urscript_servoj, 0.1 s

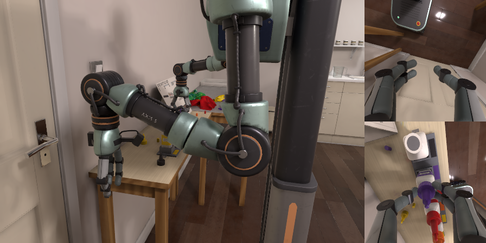R joints 3 55 63 57 -78 168, 383 -639 141, 0 0 -100, -98 17 0, 25, tips 0 -21 145, 12 21 146, -12 21 146. L joints -14 6 126 6 -112 -74, 328 253 183, 0 0 -100, -22 98 0, 34, tips 0 26 145, 12 -25 146, -12 -25 146. Torso joints 893. Base. Camera 29 759 513, 23 -93 -28, -97 -24 2
servoj([0.0494, 0.9587, 1.1035, 0.9911, -1.3546, 2.9290]) # right
rq_move(204) # right
set_thumb([0.000, -0.021, 0.145]) # right
set_index([0.012, 0.021, 0.146]) # right
set_middle([-0.012, 0.021, 0.146]) # right
servoj([-0.2361, 0.1019, 2.1993, 0.1079, -1.9632, -1.2850]) # left
rq_move(187) # left
set_thumb([0.000, 0.026, 0.145]) # left
set_index([0.012, -0.025, 0.146]) # left
set_middle([-0.012, -0.025, 0.146]) # left
set_torso([0.893])
set_base([0.000, 0.000, 0.0000])

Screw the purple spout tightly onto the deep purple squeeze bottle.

servoj([0.0540, 0.9576, 1.0999, 0.9896, -1.3579, 2.9003]) # right
rq_move(233) # right
set_thumb([0.000, -0.013, 0.142]) # right
set_index([0.012, 0.014, 0.144]) # right
set_middle([-0.012, 0.014, 0.144]) # right
rq_move(186) # left
set_middle([-0.012, -0.026, 0.146]) # left
set_base([0.000, 0.000, 0.0001])
